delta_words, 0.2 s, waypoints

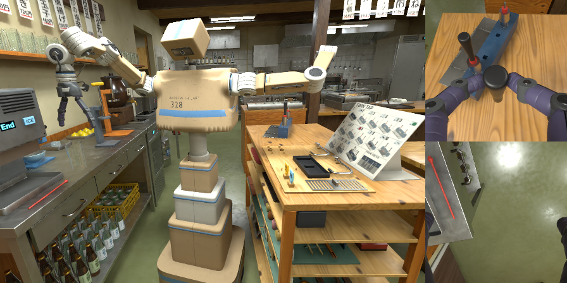R -506 155 778, 0 100 0, 96 0 -28, 126, tips 0 -74 146, 0 74 147. L 565 126 1363, -4 64 77, 100 0 5, 18, tips 0 18 145, 0 -17 146. Base. Camera 1296, -1 30 95, 100 4 0

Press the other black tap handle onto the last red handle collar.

R left 1 away 2t500500500i500500500 L left 1 away 2 tipaway 0 close 15t500480491i500529485 B458489499
